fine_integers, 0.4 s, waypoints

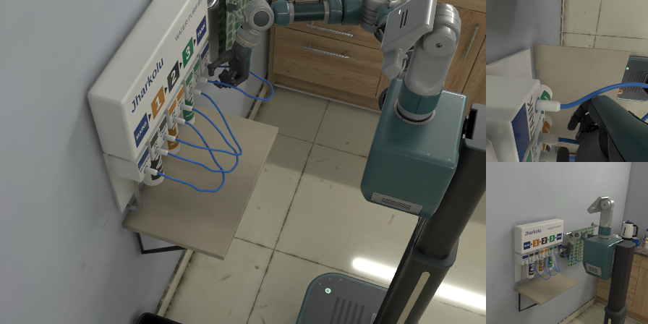R 579 -219 239, 52 80 -29, -22 -20 -96, 15, tips 17 26 108, 17 68 108, 7 44 74, -10 40 63, -21 39 59. Camera 102 870 1436, 20 -57 -80, -94 -34 1
57875,-21860,23869,-17790,5983,-3471,1486,1747,2594,10762,1711,6776,10797,663,4386,7362,-1003,4038,6348,-2135,3905,5907

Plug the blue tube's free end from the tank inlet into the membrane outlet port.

51957,-24687,25308,-19231,3642,-3060,1226,1754,2764,10617,1676,6659,10759,662,4396,7407,-1004,4043,6545,-2090,3890,5965
